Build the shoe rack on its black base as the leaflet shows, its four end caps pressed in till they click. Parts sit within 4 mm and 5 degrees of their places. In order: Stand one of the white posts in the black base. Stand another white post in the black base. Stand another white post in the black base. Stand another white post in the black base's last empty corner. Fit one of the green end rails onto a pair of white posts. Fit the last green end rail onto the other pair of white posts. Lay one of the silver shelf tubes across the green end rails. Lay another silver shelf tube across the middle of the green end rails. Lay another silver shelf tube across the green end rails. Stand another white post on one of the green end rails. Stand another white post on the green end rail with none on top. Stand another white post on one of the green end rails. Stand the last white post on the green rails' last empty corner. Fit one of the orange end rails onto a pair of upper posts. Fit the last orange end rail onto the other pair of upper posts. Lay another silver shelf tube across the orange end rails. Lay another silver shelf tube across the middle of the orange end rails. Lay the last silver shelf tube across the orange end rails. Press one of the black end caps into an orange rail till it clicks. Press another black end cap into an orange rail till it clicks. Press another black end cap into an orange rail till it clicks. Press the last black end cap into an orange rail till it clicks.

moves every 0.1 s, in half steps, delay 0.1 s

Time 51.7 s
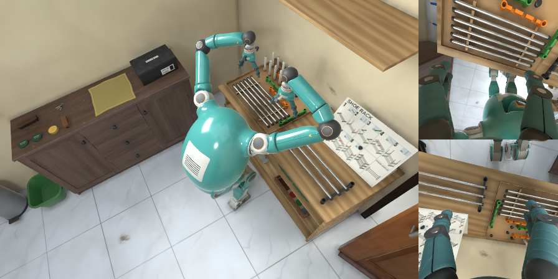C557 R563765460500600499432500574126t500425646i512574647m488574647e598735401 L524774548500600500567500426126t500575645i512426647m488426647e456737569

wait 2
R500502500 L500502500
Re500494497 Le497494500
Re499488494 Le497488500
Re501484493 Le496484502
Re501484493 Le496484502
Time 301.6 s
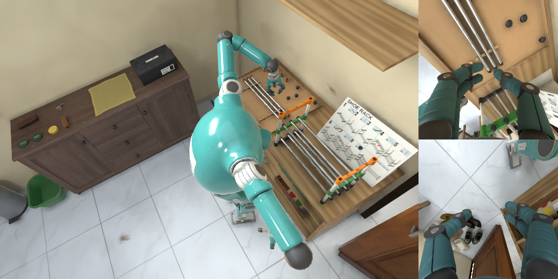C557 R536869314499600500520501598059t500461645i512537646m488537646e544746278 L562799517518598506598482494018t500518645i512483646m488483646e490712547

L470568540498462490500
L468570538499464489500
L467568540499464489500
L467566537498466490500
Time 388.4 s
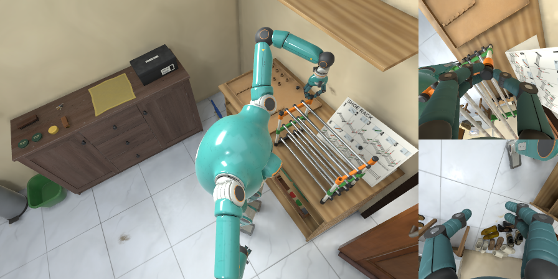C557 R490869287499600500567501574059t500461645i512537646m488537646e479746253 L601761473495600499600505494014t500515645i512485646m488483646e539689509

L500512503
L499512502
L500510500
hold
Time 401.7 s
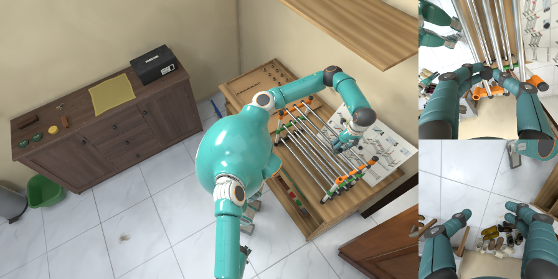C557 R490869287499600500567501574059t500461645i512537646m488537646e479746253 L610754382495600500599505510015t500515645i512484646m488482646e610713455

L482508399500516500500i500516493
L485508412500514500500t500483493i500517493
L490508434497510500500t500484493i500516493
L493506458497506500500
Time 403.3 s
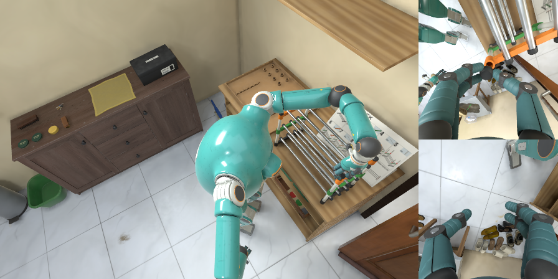C557 R490869287499600500567501574059t500461645i512537646m488537646e479746253 L606757355494600500600506493015t500515645i512484646m488482646e610714428

L504518501
hold
L500504500
hold
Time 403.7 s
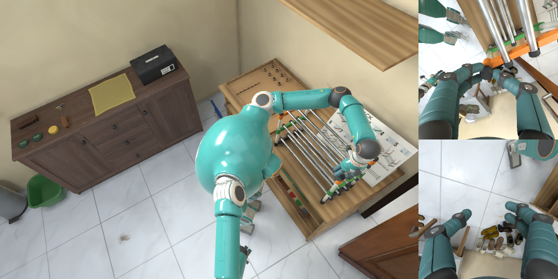C557 R490869287499600500567501574059t500461645i512537646m488537646e479746253 L607761356494600500600506493015t500515645i512484646m488482646e611716429

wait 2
L500504500
L498508499
L498512499
L498512499
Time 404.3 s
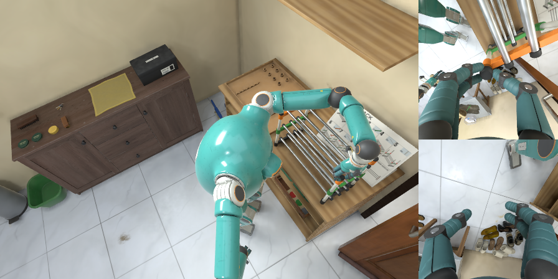C557 R490869287499600500567501574059t500461645i512537646m488537646e479746253 L607762355494600500600506493015t500515645i512484646m488482646e611717429

L500510500
hold
L499502502
hold
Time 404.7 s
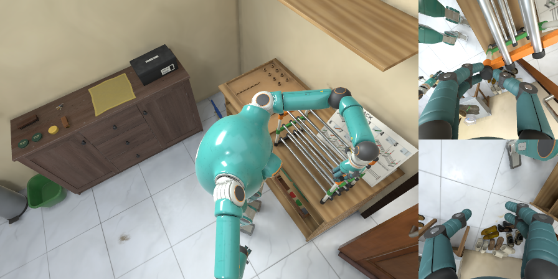C557 R490869287499600500567501574059t500461645i512537646m488537646e479746253 L607764355494600500600506493015t500515645i512484646m488482646e611718429

L500500500
L500502500
L500508500
L500512500
L500516500t500483493i500517493
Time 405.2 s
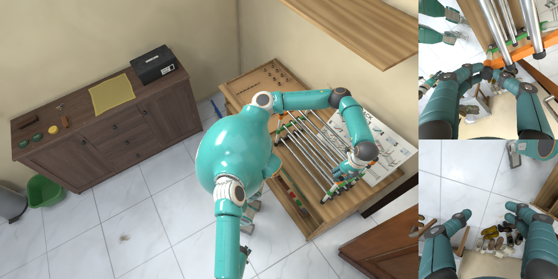C557 R490869287499600500567501574059t500461645i512537646m488537646e479746253 L607764355494600500600506493015t500515645i512485646m488482646e611718429

L500522500t500480491i500519492m500514495
L502528501t500478490i500521491m500516494
L502530501t500476487i500520492m500518493
hold
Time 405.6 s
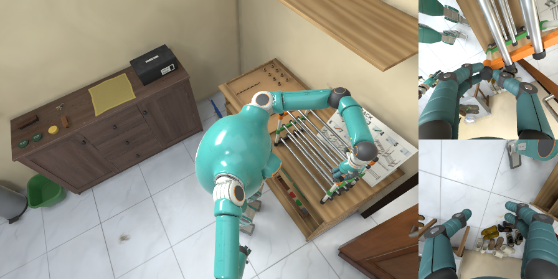C557 R490869287499600500567501574059t500461645i512537646m488537646e479746253 L607764355495600499600505493014t500514644i512484646m488482646e611718429

hold
hold
hold
L500534503
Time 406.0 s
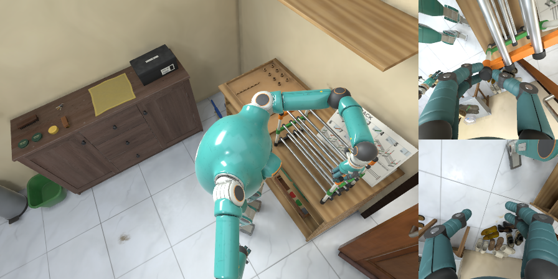C557 R490869288499600500567501574059t500461645i512537646m488537646e479746253 L607765355495600500600505493014t500514643i512484646m488482646e611719429

L500538503
L500538503
hold
hold
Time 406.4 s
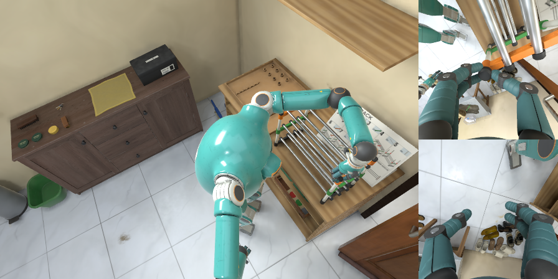C557 R490869288499600500567501574059t500461645i512537646m488537646e479746253 L606765355495600499600505493013t500512642i512483646m488481646e611719429

L502526501
L502514501
L500506500
L498500499t500484493i500516494m500515495
Lt500494498i500506499m500505499
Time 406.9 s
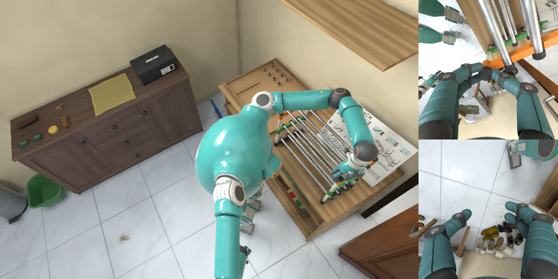C557 R490869287499600500567501574059t500461645i512537646m488537646e479746253 L607765355494600500600506493014t500513643i512483646m488481646e611719429

L500502500t500500499i500499500m500499500
Lt500501499i500498500m500498500
Lt500502499i500496500m500496500
Lt500502500i500496500m500496500
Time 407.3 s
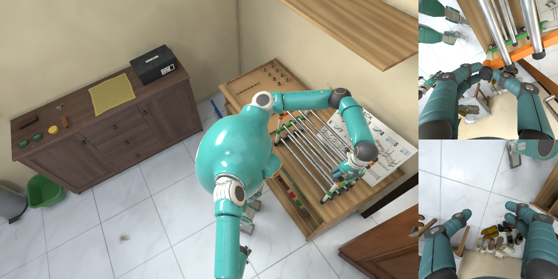C557 R490868287499600500567501574059t500461645i512537646m488537646e479746253 L606764355494600500600506493018t500515643i512482646m488480646e611718429

Lt500502500
Lm500499500
Lm500501500
Lm500502500
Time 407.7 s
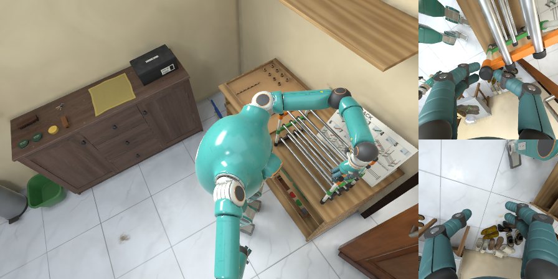C557 R490869287499600500567501574059t500461645i512537646m488537646e479746253 L606764355495600500600505493023t500518643i512478647m488476646e611718429

Lt500504501i500499500m500501500
L500494500t500505502
L498488499t500506502i500499500m500499500
L500490497i500499500
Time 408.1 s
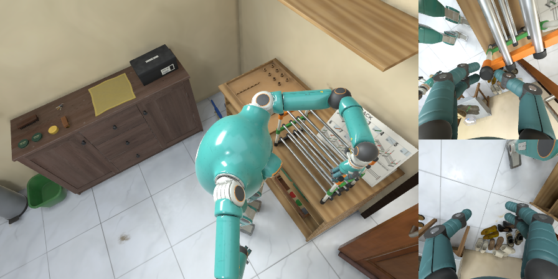C557 R490869287499600500567501574059t500461645i512537646m488537646e479746253 L606764355494600500600506493026t500520644i512477647m488477646e611718429

hold
Lt500502500
Lt500496500i500504500m500503500
Li500505500m500504500
Li500505500
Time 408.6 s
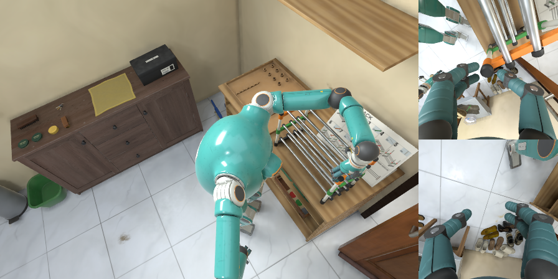C557 R490869287499600500567501574059t500461645i512537646m488537646e479746253 L606762355494600500600506493030t500524645i512477647m488477646e611717428

Lt500496500i500505500m500504500
Lt500496500i500505500m500504500
Lt500496500i500505500
Lt500501501i500501500m500504501
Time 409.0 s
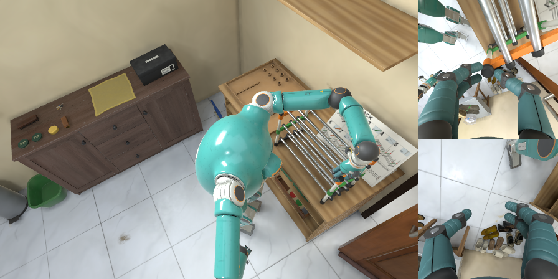C557 R490869287499600500567501574059t500461645i512537646m488537646e479746253 L606763355494600500600506493019t500519645i512482647m488482646e611717428

Lt500501500m500504500
Li500500499m500504500
Lt500494498i500505499m500503499
Lt500484494i500512496m500509496
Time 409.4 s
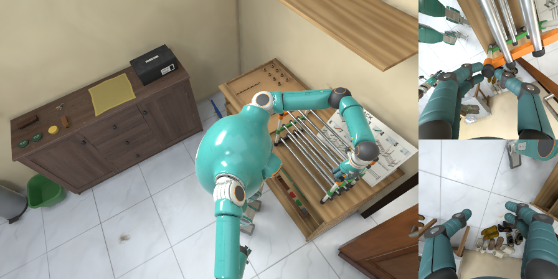C557 R490869287499600500567501574059t500461645i512537646m488537646e479746253 L606762355494600500600506493018t500520646i512483647m488485647e611717428

Lt500479491i500516494m500513494
Lt500481492
hold
L502504501m500512495
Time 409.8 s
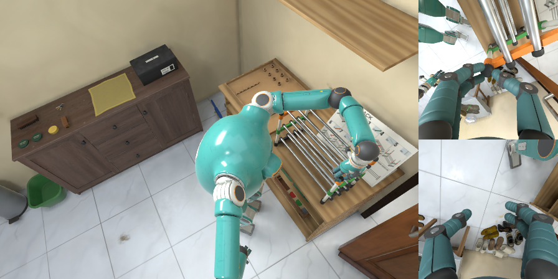C557 R490869287499600500567501574059t500461645i512537646m488537646e479746253 L606762355494600500600506493011t500515644i512486646m488487646e611717428

Lt500483492i500515494m500513495
Li500516494m500514495
Lt500482491i500516493m500514494
L500506500t500481491i500517493m500515494
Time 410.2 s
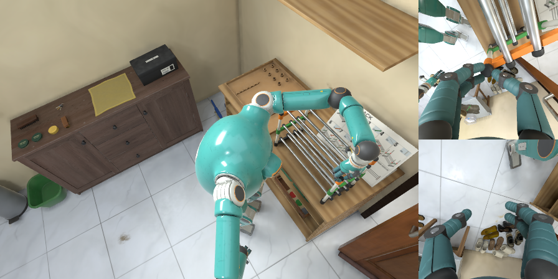C557 R490869287499600500567501574059t500461645i512537646m488537646e479746253 L606762355494600500600506493011t500515644i512486646m488487646e611717428

L500512500i500518492
L500518500t500480490m500516493
L502524501
L502528501t500478489i500520491m500517492
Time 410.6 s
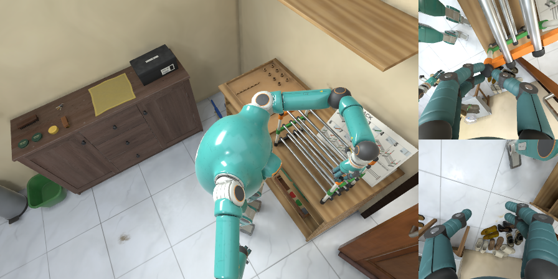C557 R490869287499600500567501574059t500461645i512537646m488537646e479746253 L606763355494600500600506493011t500514644i512486646m488487646e611717429

L503532503
L503536503
hold
hold
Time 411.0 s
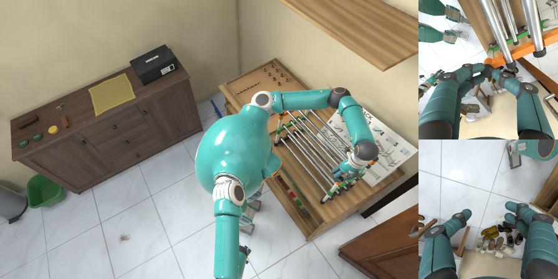C557 R490869288499600500567501574059t500461645i512537646m488537646e479746253 L606763355494600499600506493012t500515644i512486645m488487645e611718429

hold
hold
hold
L503532503
L502524501
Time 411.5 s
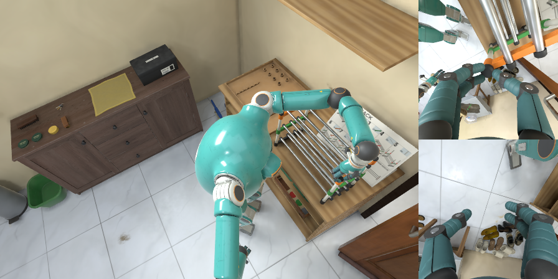C557 R490869288499600500567501574059t500461645i512537646m488537646e479746253 L606763355494600499600506493012t500516644i512486645m488487645e611718429

L502514501
L500508500
L500504500t500482492i500514495m500513495
L500504500t500494498i500505499m500505499
